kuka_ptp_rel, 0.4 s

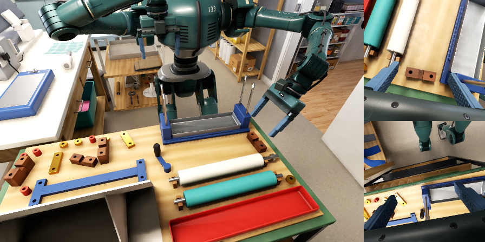R joints 106 52 -67 137 -56 105 -88, 254 -174 275, 0 0 -100, 0 100 0, 110. L joints 93 39 -99 85 115 -61 130, 533 111 117, 3 -50 -87, -100 -5 0, 94. Torso joints 402. Base. Camera 934 -265 548, -73 18 -66, 25 97 -1

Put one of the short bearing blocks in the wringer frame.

R: PTP_REL {A1 -0.04, A2 0.01, A3 -0.02, A4 0.03, A5 -0.05, A6 -0.02, A7 -0.01}
L: PTP_REL {A1 -4.25, A2 -0.70, A3 -0.52, A4 -1.38, A5 -1.86, A6 3.17, A7 -1.77}
